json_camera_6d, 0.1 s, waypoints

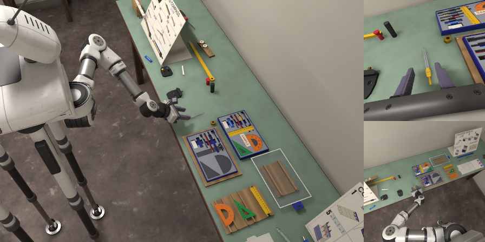R 18 -36 1780, 75 9 66, 42 70 -58, 46. Base. Camera 2186, -1 -63 -78
{"arm": {"position": [0.018, -0.036, 1.780], "rotation": [0.513, -0.707, -0.487, 0.418, 0.702, -0.577], "gripper": 0.046}, "base": [0.000, 0.000, 0.000]}

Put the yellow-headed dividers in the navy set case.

{"arm": {"position": [0.019, -0.035, 1.780], "rotation": [0.515, -0.706, -0.487, 0.416, 0.702, -0.578], "gripper": 0.046}, "base": [0.000, 0.000, 0.000]}
